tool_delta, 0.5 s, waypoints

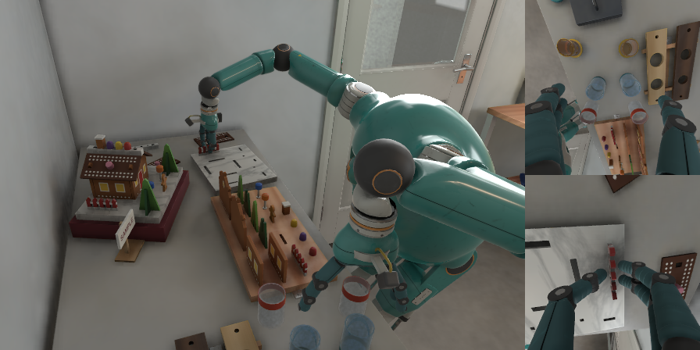R -180 621 1248, -7 99 12, -44 -14 89, 15, tips 0 -17 145, 12 16 147, -12 16 147. L 152 458 404, -1 100 0, -100 -1 -10, 126, tips 0 75 145, 12 -74 147, -12 -74 147. Base. Camera 652, 1 51 86, 100 -3 0

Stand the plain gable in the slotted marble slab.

R507475455501502485502t500499500i500500500m500500500 L500500500 B500500500
